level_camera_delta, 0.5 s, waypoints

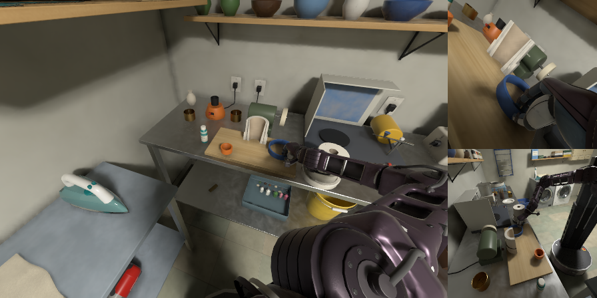R 277 532 518, -2 95 31, -6 -31 95, 3, tips 13 31 104, 20 46 105, 5 46 105, -8 34 51, -18 33 45. Base. Head -40 43. Camera 572, 0 68 73, 100 0 0

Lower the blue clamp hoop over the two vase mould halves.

R500450500500500500497t501515495i498493497m499492496r500501497l500501498 B500500500
